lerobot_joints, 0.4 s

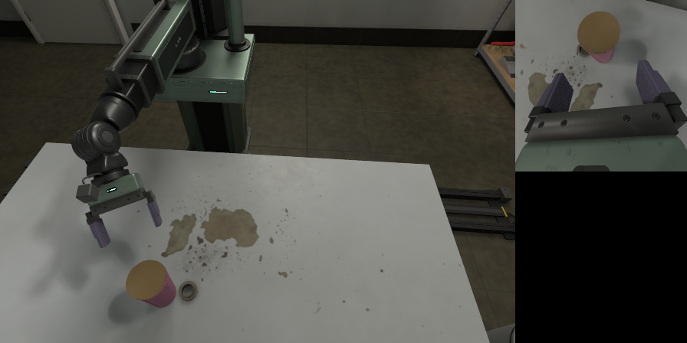R joints 2 44 30 30 -50 138, 643 54 147, 65 37 -66, 49 -87 0, 94. Torso joints 519. Camera 872 346 664, -60 -8 -79, -10 99 -3
{"j1.pos": 1.6, "j2.pos": 44.4, "j3.pos": 29.5, "j4.pos": 30.2, "j5.pos": -50.1, "j6.pos": 137.8, "grip.pos": 100, "t1.pos": 518.6}

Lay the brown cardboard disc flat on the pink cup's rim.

{"j1.pos": 1.9, "j2.pos": 42.7, "j3.pos": 27.9, "j4.pos": 30.5, "j5.pos": -50.2, "j6.pos": 137.5, "grip.pos": 100, "t1.pos": 518.6}
